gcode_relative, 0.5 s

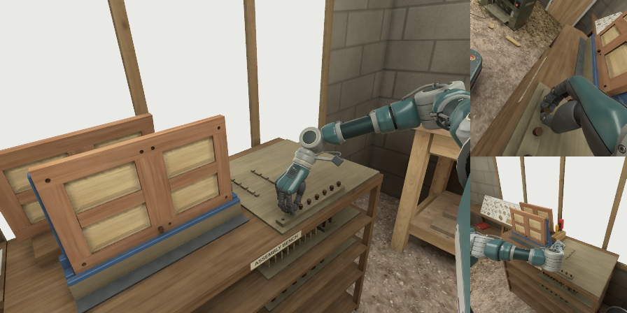R 444 -359 42, 0 0 -100, 34 94 0, 5, tips 15 36 124, 24 56 126, 6 57 125, -10 40 63, -20 39 57. Base. Camera 174 297 567, 53 -73 -43, -83 -55 -8

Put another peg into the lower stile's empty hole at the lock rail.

G91 G1 X0.6 Y1.2 Z18.0 A-0.2 B-0.4 C0.0 S0.0
M100 (thumb) -0.2 -1.2 0.4
M100 (index) 0.5 1.1 0.2
M100 (middle) 0.3 1.1 0.2
M100 (ring) 0.2 -0.2 -2.7
M100 (little) -0.5 0.1 -2.4
